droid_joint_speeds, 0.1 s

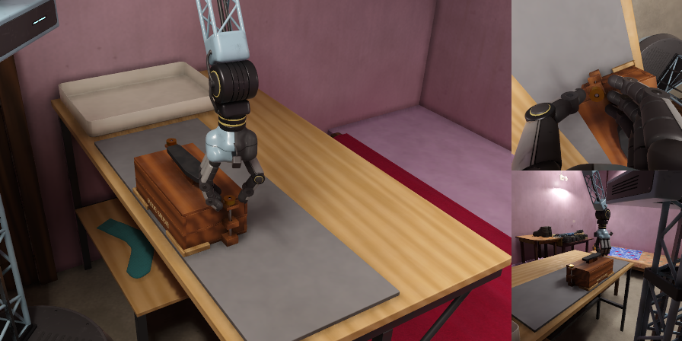R joints -39 67 -35 111 77 33 110, 614 95 148, -3 0 -100, -95 -30 3, 37, tips 0 -31 176, 30 28 178, 0 29 178, -30 28 178. Torso joints 790. Camera 889 -1025 891, -16 85 -51, 98 20 2

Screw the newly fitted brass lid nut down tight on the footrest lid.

[0.07, -0.04, 0.13, -0.01, -0.14, -0.17, -1.41, 0.76, 0.000, 0.000, 0.000, 0.000, 0.000, 0.000, 0.000, 0.000, 0.000, 0.000, 0.000, 0.000, 0.008]
